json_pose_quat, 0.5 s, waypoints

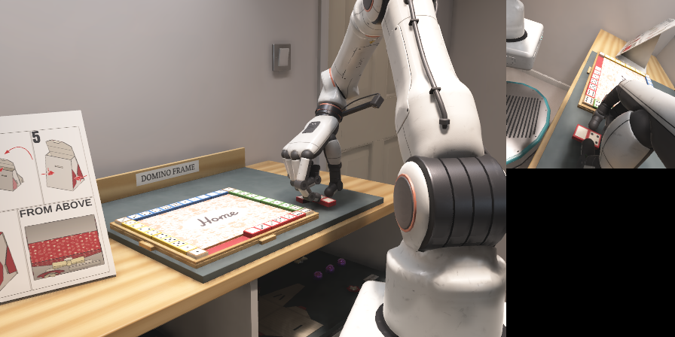R 333 -383 31, -17 8 -98, 46 89 0, 8, tips 24 44 155, 25 85 157, 9 62 97, -14 57 87, -30 57 78. Base. Camera 50 648 372, 39 -89 -24, -92 -40 -2
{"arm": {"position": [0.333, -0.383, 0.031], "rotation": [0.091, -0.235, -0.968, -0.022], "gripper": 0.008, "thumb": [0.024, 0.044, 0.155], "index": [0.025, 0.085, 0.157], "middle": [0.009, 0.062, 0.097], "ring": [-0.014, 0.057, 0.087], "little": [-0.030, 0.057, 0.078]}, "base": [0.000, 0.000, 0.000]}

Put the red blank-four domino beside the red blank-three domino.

{"arm": {"position": [0.338, -0.368, 0.060], "rotation": [0.083, -0.490, -0.867, -0.040], "gripper": 0.000, "thumb": [0.025, 0.051, 0.152], "index": [0.026, 0.078, 0.154], "middle": [0.009, 0.062, 0.091], "ring": [-0.014, 0.059, 0.081], "little": [-0.030, 0.058, 0.074]}}
